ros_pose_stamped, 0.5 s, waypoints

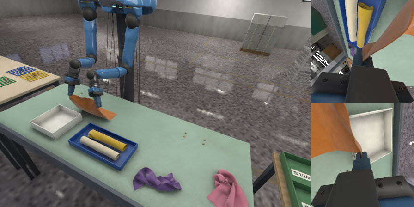R 577 -17 184, 50 7 -86, 86 -1 50, 2. L 577 249 181, 47 56 -69, -84 4 -54, 6. Base. Camera 1186 912 824, -75 -31 -58, -43 90 8
right_pose: {position: {x: 0.5766, y: -0.0171, z: 0.1839}, orientation: {x: 0.681, y: 0.684, z: 0.208, w: 0.160}}
right_gripper: {position: 0.0019}
left_pose: {position: {x: 0.5766, y: 0.2489, z: 0.1807}, orientation: {x: -0.691, y: 0.604, z: 0.009, w: 0.397}}
left_gripper: {position: 0.0059}
base: {forward: 0.0000, left: 0.0000, turn_left: 0.000}

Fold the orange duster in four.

right_pose: {position: {x: 0.5766, y: -0.0171, z: 0.1839}, orientation: {x: 0.681, y: 0.684, z: 0.207, w: 0.159}}
right_gripper: {position: 0.0003}
left_pose: {position: {x: 0.5765, y: 0.2489, z: 0.1807}, orientation: {x: -0.691, y: 0.604, z: 0.009, w: 0.397}}
left_gripper: {position: 0.0000}
base: {forward: -0.0002, left: 0.0000, turn_left: 0.000}
